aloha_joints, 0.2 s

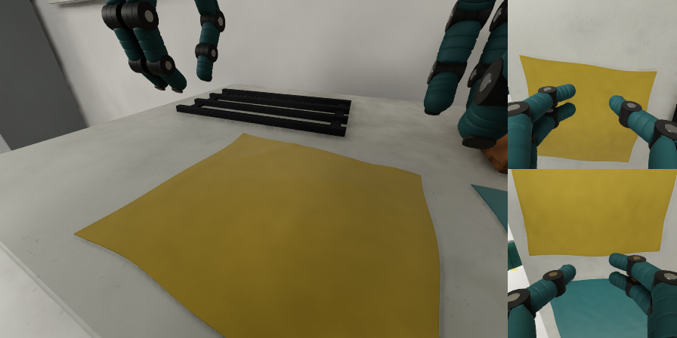R joints 114 44 -75 119 101 -86 103, 346 -10 122, -1 0 -100, 100 -5 -1, 36, tips 0 -27 145, 12 26 147, -12 26 147. L joints 146 80 -124 133 -71 64 68, 362 216 123, 1 0 -100, 100 1 1, 36, tips 0 27 145, 12 -26 146, -12 -26 147. Torso joints 440. Base. Head 28 32. Camera 183 42 151, 75 40 -53, 47 -88 0
[2.541, 1.398, -2.159, 2.315, -1.241, 1.124, 1.179, 0.29, 0.000, 0.027, 0.145, 0.012, -0.026, 0.146, -0.012, -0.026, 0.147, 1.988, 0.760, -1.311, 2.080, 1.771, -1.503, 1.796, 0.28, 0.000, -0.027, 0.145, 0.012, 0.026, 0.147, -0.012, 0.026, 0.147, 0.440, 0.000, 0.000, 0.000, 0.490, 0.557]

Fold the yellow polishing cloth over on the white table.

[2.504, 1.383, -2.168, 2.328, -1.287, 1.087, 1.199, 0.29, 0.000, 0.027, 0.146, 0.012, -0.026, 0.146, -0.012, -0.026, 0.147, 1.961, 0.754, -1.332, 2.088, 1.733, -1.487, 1.800, 0.28, 0.000, -0.027, 0.145, 0.012, 0.026, 0.147, -0.012, 0.026, 0.147, 0.440, 0.000, 0.000, 0.000, 0.489, 0.557]
